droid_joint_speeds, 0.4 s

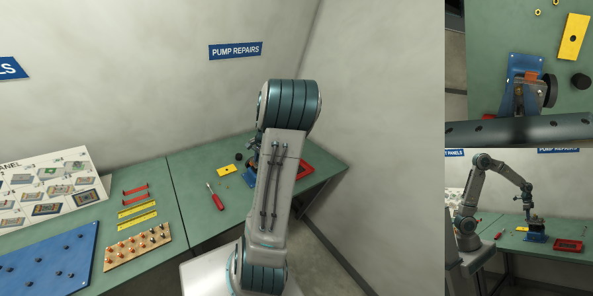R joints 27 20 -5 112 2 48 38, 441 -235 172, -1 0 -100, 95 31 -1, 12. Torso joints 557. Base. Head -20 41. Camera 3 121 727, 71 -26 -66, -35 -94 0

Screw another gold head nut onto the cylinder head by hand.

[0.00, 0.00, 0.00, 0.00, 0.00, 0.00, 0.00, 0.80, 0.000, 0.000, 0.000, 0.000, 0.00, 0.00]
